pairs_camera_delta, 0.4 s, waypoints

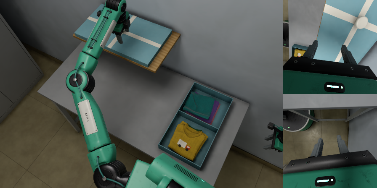R 646 254 1294, -22 38 90, 37 -82 44, 40. L -90 -298 1277, 10 43 90, 37 -85 37, 68. Base. Camera 1452, -8 -50 -86

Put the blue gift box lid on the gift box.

R: position x=-6 y=-3 z=+0 rotation rx=-0.3 ry=+0.4 rz=-0.3 | L: position x=-7 y=-1 z=+6 rotation rx=-0.2 ry=+0.3 rz=-0.1 | base forward=+12 left=+95 turn_left=-4.7
